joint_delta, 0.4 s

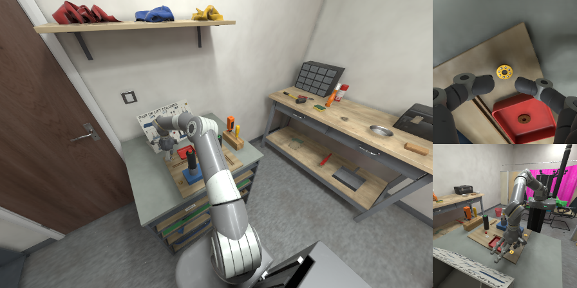R joints 23 63 37 63 -58 76 25, 763 -52 894, 0 0 -100, 85 -53 0, 26, tips 0 -26 158, 30 124 158, 0 23 160, -30 124 157. Torso joints 782. Camera 7 107 1657, 59 -44 -68, -60 -80 0

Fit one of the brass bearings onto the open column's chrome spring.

R506517514496480496510501t500500500i500501499m500500500r500500500
